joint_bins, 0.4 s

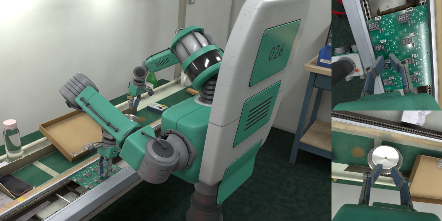R joints 120 23 37 78 -57 -52 35, 653 -271 145, 21 1 -98, -2 100 0, 24. L joints 112 3 41 100 -71 -58 -8, 452 122 16, -1 27 -96, 100 5 0, 13. Torso joints 253. Base. Camera -516 961 908, 56 -72 -42, -77 -63 6

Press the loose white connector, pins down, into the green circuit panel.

128 128 128 128 128 128 128 53 127 128 127 128 127 129 128 20 128 128 128 128
